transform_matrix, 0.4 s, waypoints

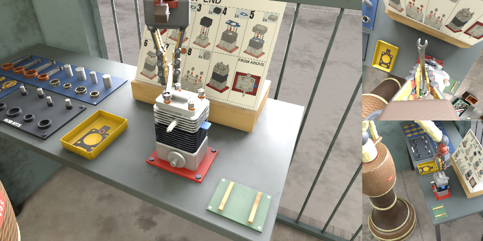R 556 233 224, -1 0 -100, 93 -37 -1, 12. Camera 403 -330 542, 24 75 -62, 95 -31 -1
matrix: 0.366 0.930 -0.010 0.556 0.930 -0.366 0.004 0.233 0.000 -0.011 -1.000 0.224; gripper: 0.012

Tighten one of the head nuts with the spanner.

matrix: 0.390 0.921 0.001 0.559 0.921 -0.390 0.000 0.230 0.000 0.001 -1.000 0.224; gripper: 0.000
